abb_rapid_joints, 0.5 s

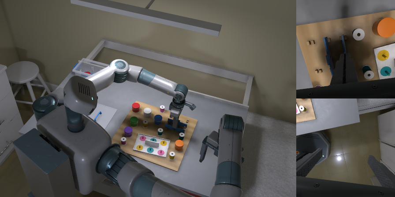R joints 25 113 1 120 -58 101 -151, 334 -503 362, 0 0 -100, 0 -100 0, 128. L joints 91 -1 -102 69 -84 79 -3, 647 -103 54, 0 0 -100, -95 -31 0, 3. Torso joints 680. Base. Camera -430 -724 1431, 57 44 -69, 64 -77 4
T_ROB_R: MoveAbsJ [24.6,113.0,1.1,120.4,-57.7,101.0,-151.2], vmax, fine, tool0;
T_ROB_R: g_MoveTo 128.0;
T_ROB_L: MoveAbsJ [91.3,-1.3,-102.5,68.9,-84.2,78.7,-2.6], vmax, fine, tool0;
T_ROB_L: g_MoveTo 2.7;
Set_torso [679.6];
Set_base [0.0,0.0,0.0];

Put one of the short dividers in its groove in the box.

T_ROB_R: MoveAbsJ [24.5,113.1,1.2,120.5,-57.6,101.0,-151.2], vmax, fine, tool0;
T_ROB_L: MoveAbsJ [97.6,6.4,-99.6,77.0,-80.5,82.7,4.2], vmax, fine, tool0;
T_ROB_L: g_MoveTo 0.0;
